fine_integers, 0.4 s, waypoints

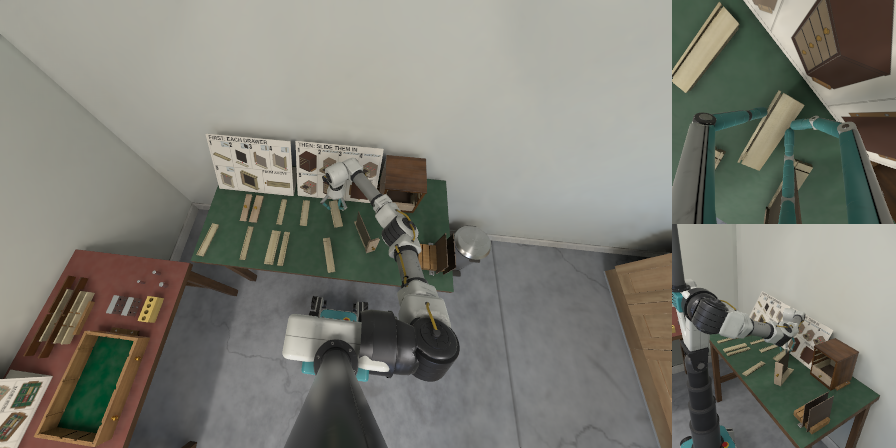R 619 68 51, 0 0 -100, 33 -95 0, 33, tips 0 -35 199, 6 15 195, -8 15 195. Base. Camera 38 -3 1180, 39 5 -92, 12 -99 -1
61906,6846,5079,30973,5196,6,3274,0,-3530,19856,582,1504,19450,-807,1483,19479,0,0,0

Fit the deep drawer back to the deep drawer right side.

61853,7733,5077,30887,5201,-8,1790,0,-862,19187,-118,-595,18850,45,-356,18880,-18,438,6
